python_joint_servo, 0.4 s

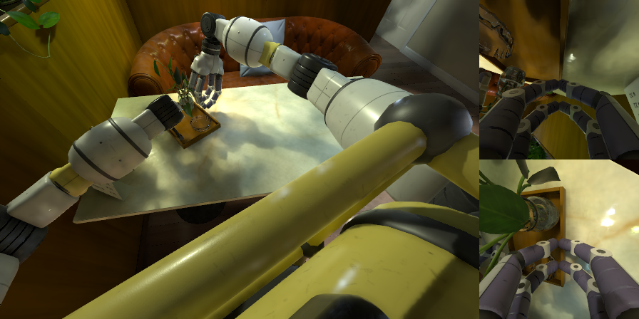R joints 77 24 -65 46 87 -93 100, 928 -302 77, -6 34 -94, 17 -93 -34, 0, tips 30 -13 235, 29 10 235, -29 11 235, -29 -13 235. L joints 66 6 -77 87 16 -87 -1, 895 -69 96, 77 3 -63, -17 97 -17, 0, tips 29 7 232, 29 -12 232, -29 -10 233, -29 9 233. Torso joints 583. Camera 132 -38 688, 50 -31 -81, -52 -85 0
right.servo_j([1.349, 0.415, -1.129, 0.801, 1.524, -1.618, 1.741])
right.gripper.move(0.000)
right.move_thumb(0.030, -0.013, 0.235)
right.move_index(0.029, 0.010, 0.235)
right.move_middle(-0.029, 0.011, 0.235)
right.move_ring(-0.029, -0.013, 0.235)
left.servo_j([1.161, 0.097, -1.337, 1.512, 0.284, -1.511, -0.020])
left.gripper.move(0.000)
left.move_thumb(0.029, 0.007, 0.232)
left.move_index(0.029, -0.012, 0.232)
left.move_middle(-0.029, -0.010, 0.233)
left.move_ring(-0.029, 0.009, 0.233)
torso.move(0.583)

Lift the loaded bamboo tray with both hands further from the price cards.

right.servo_j([1.335, 0.413, -1.127, 0.782, 1.518, -1.607, 1.710])
right.gripper.move(0.023)
right.move_thumb(0.030, -0.023, 0.235)
right.move_index(0.029, 0.024, 0.235)
right.move_middle(-0.029, 0.024, 0.235)
right.move_ring(-0.029, -0.023, 0.234)
left.servo_j([1.144, 0.095, -1.346, 1.506, 0.265, -1.508, -0.005])
left.gripper.move(0.027)
left.move_thumb(0.029, 0.027, 0.234)
left.move_index(0.029, -0.026, 0.235)
left.move_middle(-0.029, -0.027, 0.234)
left.move_ring(-0.029, 0.027, 0.234)
